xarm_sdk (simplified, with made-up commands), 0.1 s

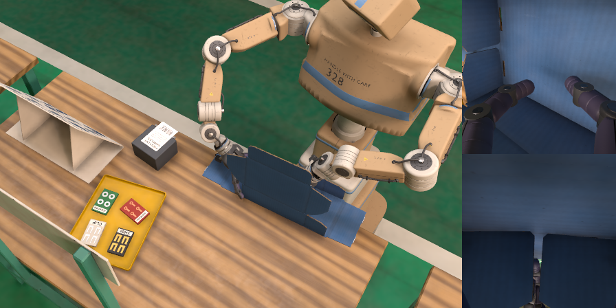R 428 -145 862, -9 75 -65, -99 -14 -1, 126, tips 0 -87 138, 0 86 139. L 420 -34 907, 17 -55 -82, -23 79 -57, 32, tips 0 36 151, 0 -12 147. Base. Camera 1230 369 2333, -46 -35 -81, -61 79 0
right.set_servo_cartesian([428.5, -144.7, 862.0, -178.7, 49.4, -81.1])
right.set_gripper_position(850)
right.move_thumb(0.0, -86.5, 137.7)
right.move_index(0.0, 85.5, 138.5)
left.set_servo_cartesian([419.6, -33.9, 907.1, -145.1, 0.1, -163.3])
left.set_gripper_position(213)
left.move_thumb(0.0, 35.8, 150.6)
left.move_index(0.0, -12.4, 146.6)
base.move(0.0, 0.0, 0.0)

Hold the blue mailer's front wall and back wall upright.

right.set_servo_cartesian([428.0, -145.1, 860.6, -179.9, 49.3, -82.1])
right.move_thumb(0.0, -62.8, 146.9)
right.move_index(0.0, 48.3, 149.0)
left.set_servo_cartesian([413.2, 1.4, 938.7, -145.3, 0.0, -163.4])
left.set_gripper_position(114)
left.move_thumb(0.0, 16.8, 147.6)
left.move_index(0.0, -12.7, 146.7)
base.move(0.0, -0.1, 0.0)
